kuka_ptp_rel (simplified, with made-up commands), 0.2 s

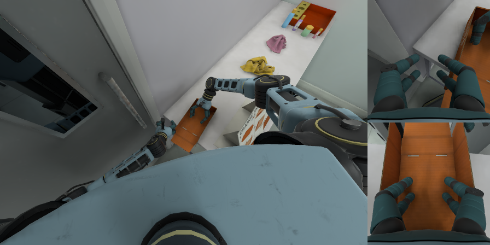R joints 55 35 -97 52 122 -71 -38, 405 -200 28, -40 49 -77, 77 64 0, 59, tips 19 -38 131, 19 37 131, -19 37 131, -19 -38 131. L joints 9 24 -68 99 -25 -47 151, 405 -12 54, 70 -32 -64, -42 -91 0, 34, tips 18 25 131, 19 -25 131, -19 -26 131, -19 25 131. Torso joints 841. Base. Head -17 66. Camera 105 -16 718, 39 -12 -91, -30 -95 0

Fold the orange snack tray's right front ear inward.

R: PTP_REL {A1 -0.01, A2 -0.05, A3 0.01, A4 -0.10, A5 0.02, A6 -0.04, A7 -0.04}
L: PTP_REL {A1 -2.37, A2 -2.98, A3 -0.63, A4 -0.26, A5 -3.39, A6 -1.99, A7 0.10}
L: GRIP(34.2)
